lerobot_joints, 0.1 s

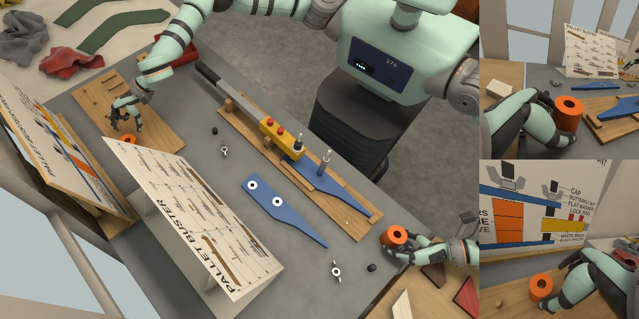R joints 103 72 -94 69 -126 58 -98, 742 -414 920, 38 26 -89, 57 -82 0, 39, tips 13 4 105, 12 75 105, 6 36 62. L joints 8 71 8 108 131 -56 30, 487 309 870, -7 -82 -57, -100 9 0, 26, tips 13 -13 104, 12 -65 105, 5 -38 53. Torso joints 141. Base. Camera 898 191 1669, -35 -35 -87, -69 73 -1
{"right_j1.pos": 103.2, "right_j2.pos": 71.9, "right_j3.pos": -93.6, "right_j4.pos": 68.6, "right_j5.pos": -125.7, "right_j6.pos": 58.0, "right_j7.pos": -97.6, "right_grip.pos": 49, "right_thumb_x.pos": 12.7, "right_thumb_y.pos": 3.9, "right_thumb_z.pos": 104.6, "right_index_x.pos": 12.4, "right_index_y.pos": 74.8, "right_index_z.pos": 105.4, "right_middle_x.pos": 5.6, "right_middle_y.pos": 36.5, "right_middle_z.pos": 62.1, "left_j1.pos": 8.5, "left_j2.pos": 70.5, "left_j3.pos": 8.4, "left_j4.pos": 107.9, "left_j5.pos": 130.7, "left_j6.pos": -56.5, "left_j7.pos": 30.5, "left_grip.pos": 32, "left_thumb_x.pos": 12.6, "left_thumb_y.pos": -12.8, "left_thumb_z.pos": 104.4, "left_index_x.pos": 12.4, "left_index_y.pos": -65.2, "left_index_z.pos": 105.3, "left_middle_x.pos": 5.1, "left_middle_y.pos": -37.8, "left_middle_z.pos": 53.2, "t1.pos": 140.8, "forward.pos": 0.0, "left.pos": 0.0, "turn_left.pos": 0.0}

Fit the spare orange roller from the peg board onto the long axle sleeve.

{"right_j1.pos": 102.8, "right_j2.pos": 71.2, "right_j3.pos": -93.6, "right_j4.pos": 67.8, "right_j5.pos": -125.6, "right_j6.pos": 57.6, "right_j7.pos": -97.4, "right_grip.pos": 48, "right_thumb_x.pos": 12.8, "right_thumb_y.pos": 4.4, "right_thumb_z.pos": 104.6, "right_index_x.pos": 13.2, "right_index_y.pos": 74.7, "right_index_z.pos": 105.4, "right_middle_x.pos": 5.6, "right_middle_y.pos": 36.6, "right_middle_z.pos": 61.7, "left_j1.pos": 8.5, "left_j2.pos": 70.5, "left_j3.pos": 8.4, "left_j4.pos": 107.9, "left_j5.pos": 130.7, "left_j6.pos": -56.5, "left_j7.pos": 30.5, "left_grip.pos": 14, "left_thumb_x.pos": 13.9, "left_thumb_y.pos": -26.8, "left_thumb_z.pos": 102.4, "left_index_x.pos": 13.7, "left_index_y.pos": -52.4, "left_index_z.pos": 103.5, "left_middle_x.pos": 5.1, "left_middle_y.pos": -37.3, "left_middle_z.pos": 53.4, "t1.pos": 140.8, "forward.pos": 0.1, "left.pos": 0.0, "turn_left.pos": 0.0}
